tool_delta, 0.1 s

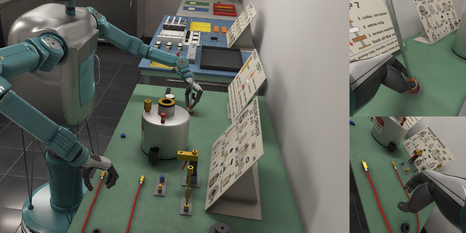R -191 754 899, 0 100 0, 91 0 41, 40, tips 15 19 124, 23 74 125, 6 74 125. L 136 819 1633, -19 87 -45, -90 3 43, 4, tips 15 -32 124, 16 -57 125, 7 -44 63. Base. Camera 868, 3 48 88, 100 -6 0

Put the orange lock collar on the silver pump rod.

R500500500500500500500t500500500i500500500m500500500 L498500501501500500496t502487496i502512496m500499499 B500500500
